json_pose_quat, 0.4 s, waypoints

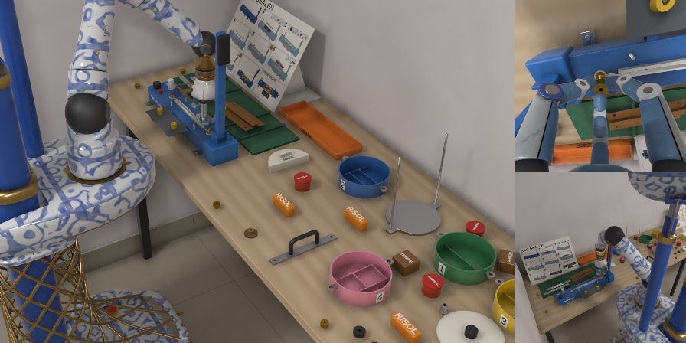R 444 94 94, -1 0 -100, 65 76 0, 14, tips 0 -14 146, 13 8 146, -13 8 146. Base. Camera -400 -1602 1245, 42 70 -58, 86 -52 0
{"arm": {"position": [0.444, 0.094, 0.094], "rotation": [0.003, -0.344, -0.939, 0.001], "gripper": 0.014, "thumb": [0.000, -0.014, 0.146], "index": [0.013, 0.008, 0.146], "middle": [-0.013, 0.008, 0.146]}, "base": [0.000, 0.000, 0.000]}

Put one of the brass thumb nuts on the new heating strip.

{"arm": {"position": [0.445, 0.093, 0.091], "rotation": [-0.001, -0.343, -0.939, 0.000], "gripper": 0.000, "thumb": [0.000, -0.007, 0.143], "index": [0.002, 0.001, 0.140], "middle": [-0.005, 0.004, 0.142]}}
